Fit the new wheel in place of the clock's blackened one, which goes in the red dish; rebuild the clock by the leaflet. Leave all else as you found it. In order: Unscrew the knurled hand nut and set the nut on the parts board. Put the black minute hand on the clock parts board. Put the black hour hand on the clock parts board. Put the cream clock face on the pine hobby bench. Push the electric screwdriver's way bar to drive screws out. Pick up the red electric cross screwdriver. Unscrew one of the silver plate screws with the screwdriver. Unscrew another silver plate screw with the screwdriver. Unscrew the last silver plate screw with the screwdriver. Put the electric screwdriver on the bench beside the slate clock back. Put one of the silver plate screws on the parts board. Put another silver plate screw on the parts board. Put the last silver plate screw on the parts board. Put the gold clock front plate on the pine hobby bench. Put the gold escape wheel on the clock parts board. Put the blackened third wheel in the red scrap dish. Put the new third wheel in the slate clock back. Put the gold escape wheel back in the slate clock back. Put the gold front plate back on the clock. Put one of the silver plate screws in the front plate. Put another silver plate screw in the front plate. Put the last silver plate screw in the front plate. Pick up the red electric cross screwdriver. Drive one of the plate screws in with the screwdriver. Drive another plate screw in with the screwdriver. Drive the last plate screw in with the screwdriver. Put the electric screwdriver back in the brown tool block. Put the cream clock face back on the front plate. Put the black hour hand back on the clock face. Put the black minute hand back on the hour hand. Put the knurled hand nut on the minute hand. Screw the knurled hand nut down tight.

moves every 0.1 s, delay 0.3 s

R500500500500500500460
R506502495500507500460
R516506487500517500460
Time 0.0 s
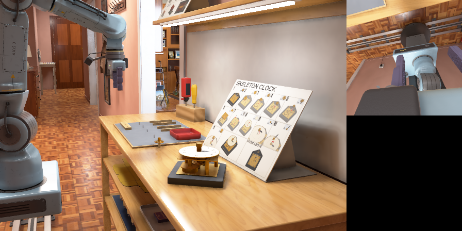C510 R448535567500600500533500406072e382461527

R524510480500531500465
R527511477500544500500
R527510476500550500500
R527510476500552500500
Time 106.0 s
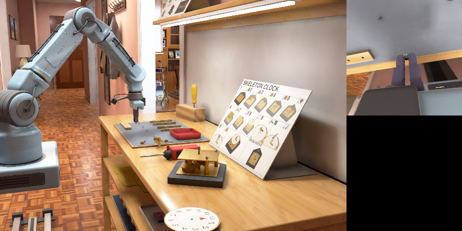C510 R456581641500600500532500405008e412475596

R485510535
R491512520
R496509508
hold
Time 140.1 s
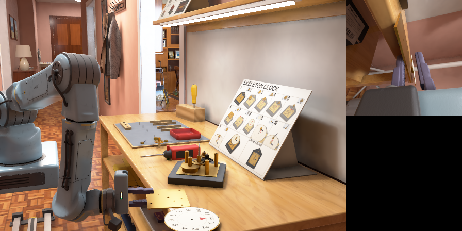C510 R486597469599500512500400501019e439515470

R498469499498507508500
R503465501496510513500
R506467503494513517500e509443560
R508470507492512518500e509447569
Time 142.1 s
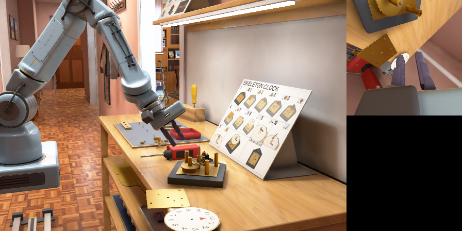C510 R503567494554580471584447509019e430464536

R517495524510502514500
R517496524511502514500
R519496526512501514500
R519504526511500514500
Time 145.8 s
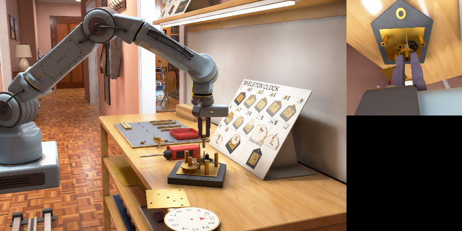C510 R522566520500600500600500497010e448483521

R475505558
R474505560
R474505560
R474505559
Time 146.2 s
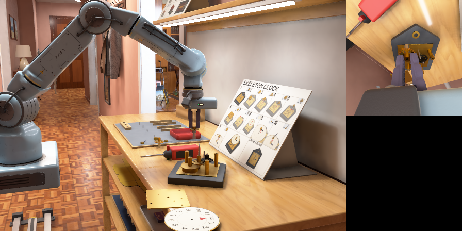C510 R514565539500600500600500497010e443476529

R474506560
R475506559
R475505560
R475505560
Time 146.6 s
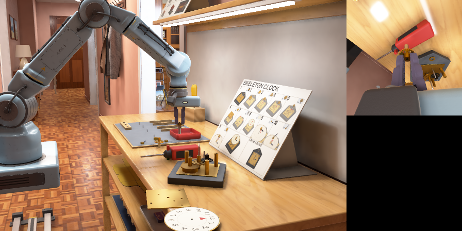C510 R502567565500600500600500497010e438471541

R475505560
R474506559
R474506559
R476507555
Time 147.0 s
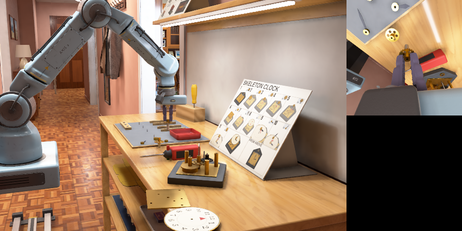C510 R491570591500600500600500497010e435470555

R480510547
R487517531
R494521515
R498514505
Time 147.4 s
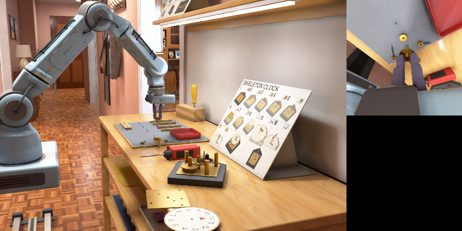C510 R480573615500600500600500497010e432473569

R499505501
hold
hold
hold
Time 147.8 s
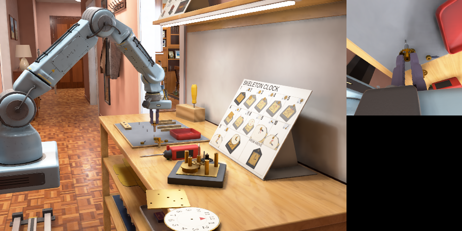C510 R478579622500600500600500497010e434477575

hold
R500503500
R499506501
R499506501
R500504500
hold
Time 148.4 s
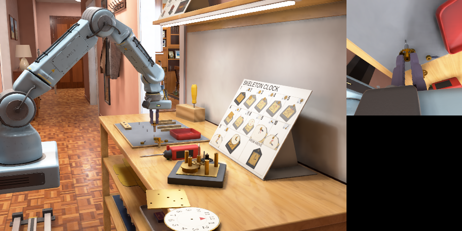C510 R478580621500600500600500497010e434477575

R500501500
hold
hold
R500503500
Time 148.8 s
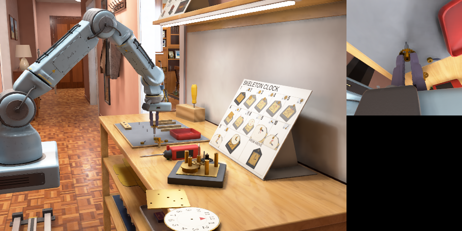C510 R478581622500600500600500497010e434478576

R499505500
R499504500
hold
hold
R500504500
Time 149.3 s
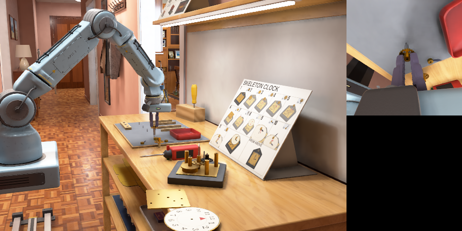C510 R477583622500600500600500497010e435478576

R500507500
R500507500
R500505500
hold
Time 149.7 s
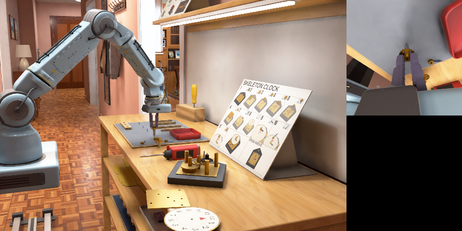C510 R477584622500600500600500497010e435479577

hold
R500501500500500500510
R501500500500500500508
hold
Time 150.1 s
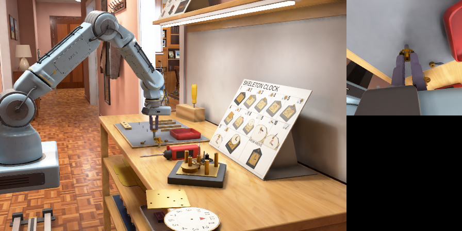C510 R477586622500600500600500497010e436480577

hold
hold
R499499500
R498497500
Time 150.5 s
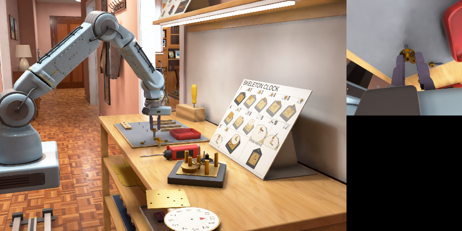C510 R477586622500600500600500497018e436480577

R498486499
R501476496
R507475483500501500500
R514480468500502500500
R521489452500505500500
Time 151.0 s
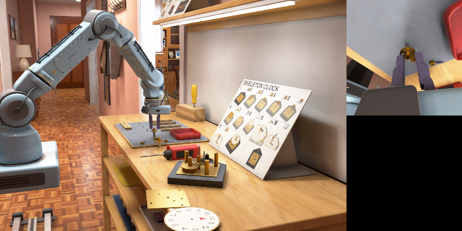C510 R477583622500600500600500497018e435478576

R525496444500507500500
R526500440500508500500
R527500437500508500500
R527500438500508501500
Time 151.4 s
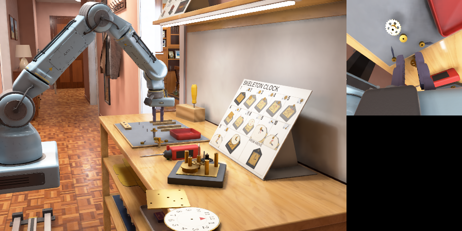C510 R482575609500600500600500493018e433473567

R527499438500508500500
R526499439500508500500
R526499438500508500500
R527500438499508500500
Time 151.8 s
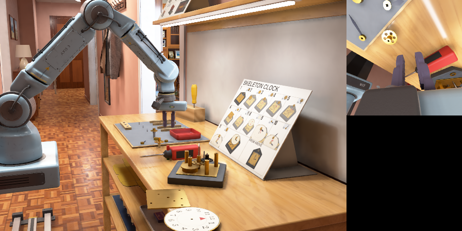C510 R494574582500600500598500481018e437472553

R527499438499508500500
R527499439500508500500
R526499440500508500500
R525500440500507500500
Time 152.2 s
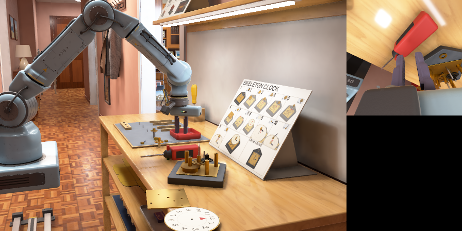C510 R506574555500600500595500469018e442475540

R524500443500505499500
R520499454500503499500
R514499468500502500500
R507500484
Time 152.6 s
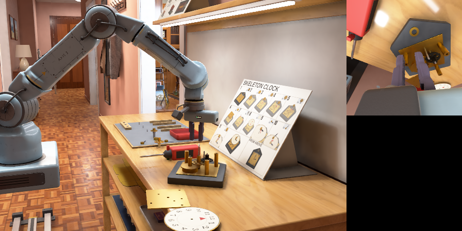C510 R517574529499600500591501458018e447481528

hold
R500500500
hold
R500501500
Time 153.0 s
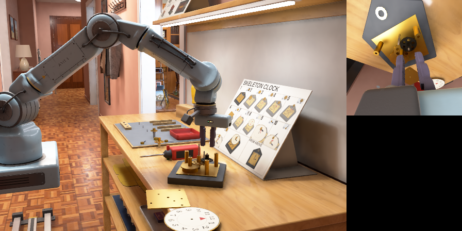C510 R524574514500600500589501455018e451487521

R500506500
R500511500
R500514500
R500513500
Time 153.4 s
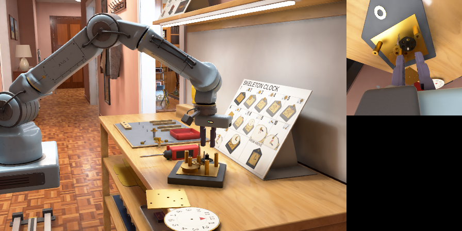C510 R524574514500600500589500455018e451487521

R501514499
R502513499
R501508499
hold
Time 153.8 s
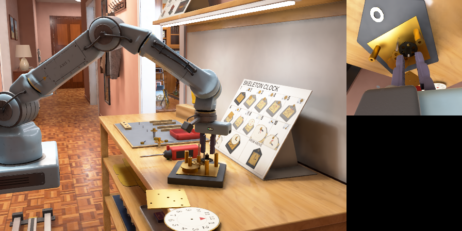C510 R524580514500600500589500455018e452489520

hold
hold
R501500500500500500481
hold
hold
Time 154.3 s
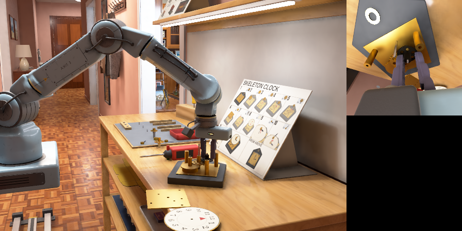C510 R524583514500600500589500455018e454491520

hold
hold
hold
R500489500
